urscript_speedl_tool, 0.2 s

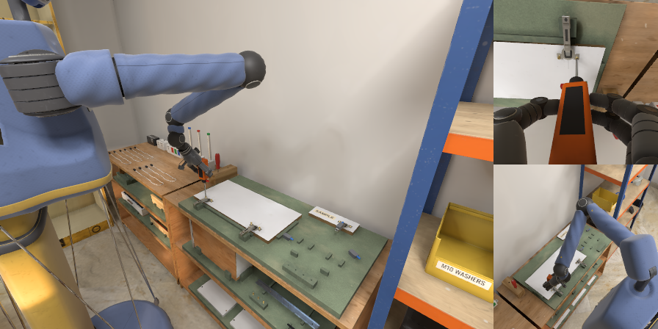R -225 558 1156, 36 84 40, -72 -2 70, 36, tips 0 -29 158, 15 28 160, -15 31 160. Base. Camera 751, 0 40 91, 100 1 0

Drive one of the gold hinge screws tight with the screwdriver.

speedl(in_tool([0.002, 0.002, 0.003, 0.00, 0.00, 0.00]), a=5)
rq_move(219)
set_thumb([0.000, 0.000, 0.000])
set_index([0.000, 0.000, 0.000])
set_middle([0.000, 0.000, 0.000])
set_base([0.000, 0.000, 0.00])
